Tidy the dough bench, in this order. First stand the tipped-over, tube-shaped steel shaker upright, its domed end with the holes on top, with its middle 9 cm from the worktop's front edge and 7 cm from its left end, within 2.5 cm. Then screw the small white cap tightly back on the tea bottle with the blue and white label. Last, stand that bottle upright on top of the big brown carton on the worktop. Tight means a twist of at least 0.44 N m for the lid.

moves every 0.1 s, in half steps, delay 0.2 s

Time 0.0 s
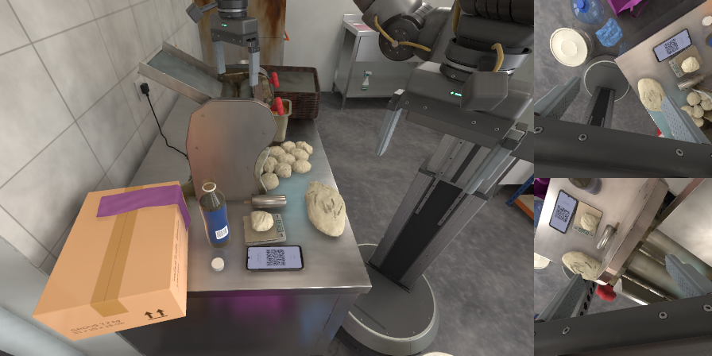C542 R482560404500600500427500568110e519478454 L556560317500600500427500568110e621467309

hold
R500494500 L500496500
R500482500e500484500 L500484500e500484500
R502468500e500466500 L502466500e500466500
R502454500e500454500 L502452500e502454500
R502446500e502452500 L502446500e502452502
R502446500e502452500 L500448500e502452502
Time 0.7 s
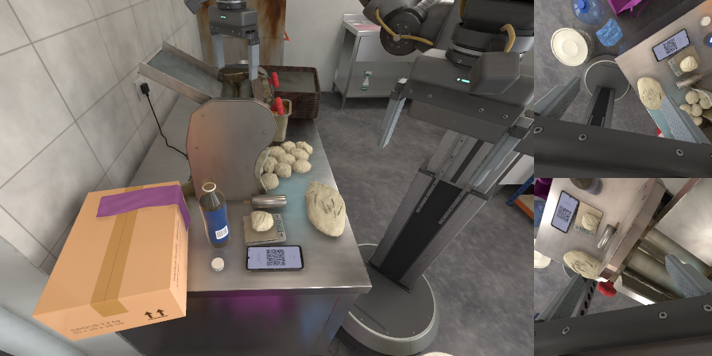C542 R482555404500600500427500568110e519475453 L556555317500600500427500568110e621463309

R500454500e502454500 L500454500e500454502
R500458500e500456500 L500456500e500456500
R500454500e500456500 L500454500e500456500
R500456500e500458500 L500458500e500458498
R500460500e498458500 L502462500e500458498
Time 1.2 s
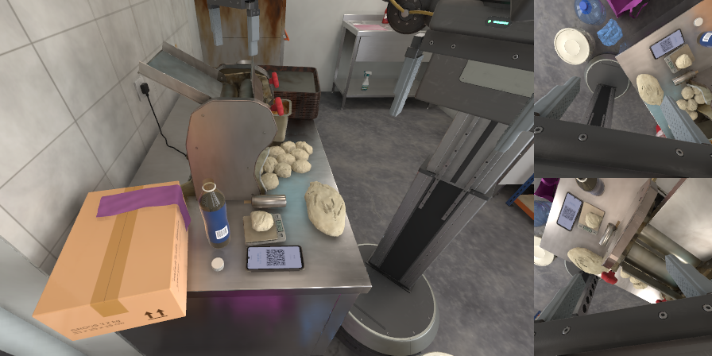C542 R482541404500600500427500568110e519460453 L556541317500600500427500568110e622449309

R502470500e494464501 L502470500e495462497
Re496480503
L500496500
hold
hold
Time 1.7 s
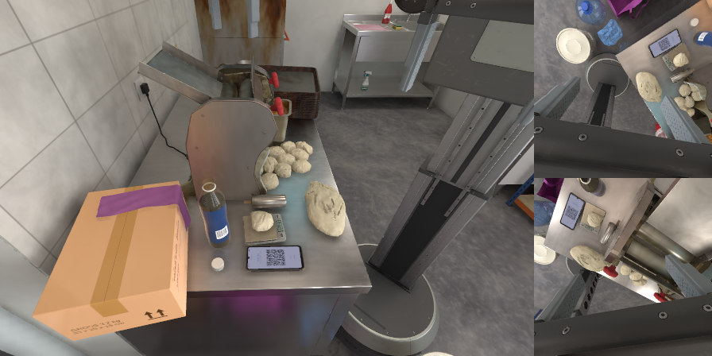C542 R482535404500600500427500568110e519453454 L557535317500600500427500568110e621442309

hold
hold
R516510477487494496460e499510515
R531528451474488491460e491534536
R549546427459482488460
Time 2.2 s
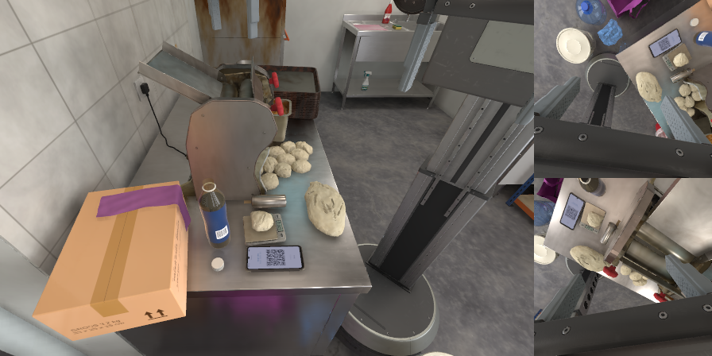C542 R483535402501600497426503567110e519454455 L557535317500600500427500568110e621442309

R562558412446476486469
R573566404438472488500
R577568405437472490500
R580570409438474496500
R583574414437476502500
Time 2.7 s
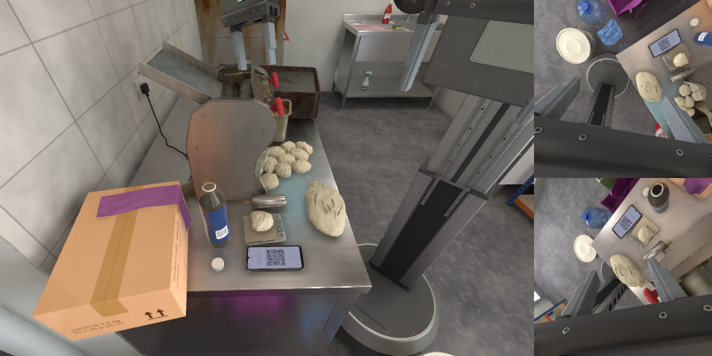C542 R499551381517588455416536540066e512481470 L556535317500600500427500568110e621442309

R585580426439480510500
R583586443443484519500e523670542
R579592466447492533500e556690548
R577598485453502542500e601716558
R565602501466516543500
